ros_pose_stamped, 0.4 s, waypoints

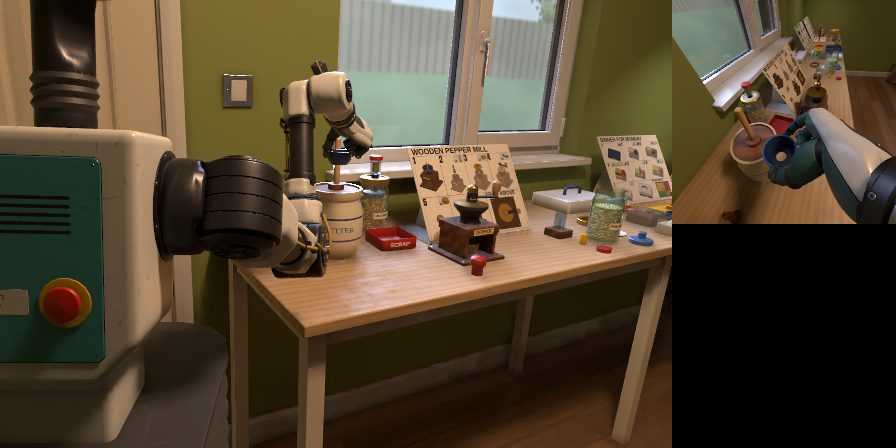R 650 -346 294, 60 28 -75, 42 -91 0, 35, tips 15 13 124, 15 79 126, 7 45 63, -10 43 56, -22 42 51. Base. Camera -515 -254 461, 96 -7 -28, -6 -100 4
pose: {position: {x: 0.6497, y: -0.3459, z: 0.2941}, orientation: {x: -0.914, y: -0.202, z: -0.343, w: 0.076}}
gripper: {position: 0.0347}
thumb: {thumb_x: 0.0147, thumb_y: 0.0126, thumb_z: 0.1245}
index: {index_x: 0.0147, index_y: 0.0794, index_z: 0.1257}
middle: {middle_x: 0.0066, middle_y: 0.0452, middle_z: 0.0625}
ring: {ring_x: -0.0100, ring_y: 0.0431, ring_z: 0.0559}
little: {little_x: -0.0217, little_y: 0.0416, little_z: 0.0514}
base: {forward: 0.0000, left: 0.0000, turn_left: 0.000}

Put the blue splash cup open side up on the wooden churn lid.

pose: {position: {x: 0.7393, y: -0.3551, z: 0.3563}, orientation: {x: -0.911, y: -0.211, z: -0.346, w: 0.079}}
gripper: {position: 0.0193}
thumb: {thumb_x: 0.0158, thumb_y: 0.0263, thumb_z: 0.1233}
index: {index_x: 0.0160, index_y: 0.0658, index_z: 0.1242}
middle: {middle_x: 0.0067, middle_y: 0.0444, middle_z: 0.0631}
ring: {ring_x: -0.0101, ring_y: 0.0434, ring_z: 0.0557}
little: {little_x: -0.0212, little_y: 0.0411, little_z: 0.0518}
base: {forward: 0.0001, left: -0.0001, turn_left: 0.000}
